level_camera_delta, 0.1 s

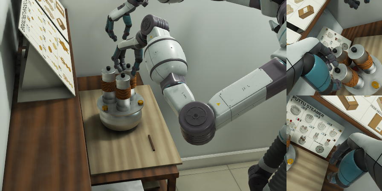R -108 829 1905, 1 100 0, -99 1 -11, 24, tips 21 36 153, 34 80 155, 9 80 154. L -61 847 1604, -11 99 -7, 83 5 -55, 37, tips 21 -28 153, 34 -85 154, 9 -86 154. Base. Camera 1174, 0 52 85, 100 -1 0

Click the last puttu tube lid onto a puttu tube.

R500500499500500500501t500500500i500500500m500500500 L533495473500500500515t501508500i500492500m501494500 B500500500
